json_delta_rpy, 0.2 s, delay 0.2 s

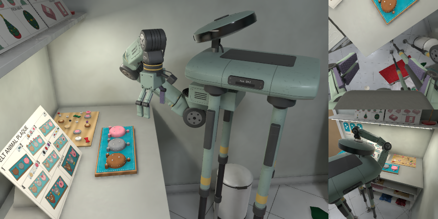R 261 330 345, 0 0 -100, 0 -100 0, 120. Base. Camera -175 1071 752, 42 -80 -43, -88 -47 1

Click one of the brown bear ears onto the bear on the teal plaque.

{"base": {"forward": 24.3, "left": -1.1, "turn_left": -1.2}}
